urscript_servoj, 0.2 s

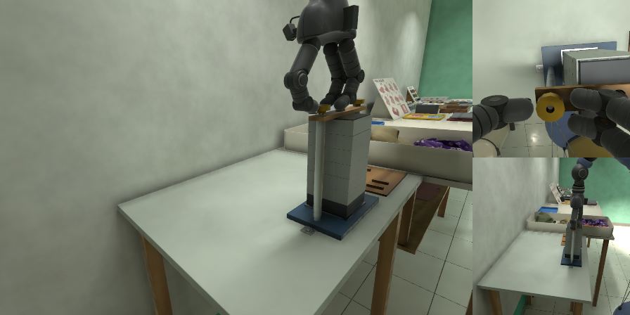R joints 130 32 -127 120 -61 22 -62, 660 -154 233, 0 0 -100, -58 -82 0, 36, tips 0 -30 158, 15 28 160, -15 29 160. Torso joints 658. Camera 657 305 286, 34 -90 -29, -94 -33 -6
servoj([2.2660, 0.5518, -2.2196, 2.0976, -1.0717, 0.3762, -1.0762])
rq_move(195)
set_thumb([0.000, -0.030, 0.158])
set_index([0.015, 0.028, 0.160])
set_middle([-0.015, 0.029, 0.160])
set_torso([0.658])

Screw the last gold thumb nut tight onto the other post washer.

servoj([2.2853, 0.5394, -2.2522, 2.0984, -1.0393, 0.3840, -1.4734])
set_index([0.015, 0.029, 0.160])
